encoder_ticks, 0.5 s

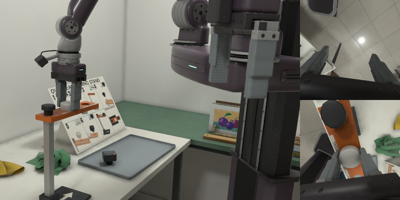R joints -12 29 44 77 1 30 148, 464 -104 1087, 2 1 -100, 68 -74 1, 46. L joints 55 11 10 116 1 42 -56, 250 458 1258, 0 -1 -100, 0 100 -1, 94. Torso joints 946. Base. Camera 492 868 1333, -27 -94 -23, -96 27 4
1917,2374,2544,2920,2055,2390,3736,46,2674,2178,2166,3371,2056,2529,1415,94,946,0,0,2048

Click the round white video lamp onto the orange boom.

1919,2360,2542,2930,2060,2400,3730,36,2678,2174,2166,3374,2057,2528,1411,94,947,0,0,2048
